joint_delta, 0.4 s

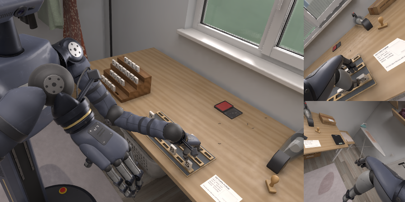R joints 102 50 -68 112 76 -98 58, 513 -204 1225, 0 0 -100, 100 0 0, 96, tips 15 -12 123, 21 106 124, 4 106 125, -13 107 122, -28 104 102. L joints 33 6 -17 79 -24 -94 66, 630 268 853, 4 6 -100, -53 -84 -7, 25, tips 15 -27 125, 23 -67 126, 6 -67 126, -10 -41 66, -22 -39 60. Torso joints 720. Base. Camera 680 -490 1646, -26 78 -58, 93 36 8

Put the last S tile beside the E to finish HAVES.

L497498500490498513507501t500500500i500500500m500500500r500500499l500500500 B500500500
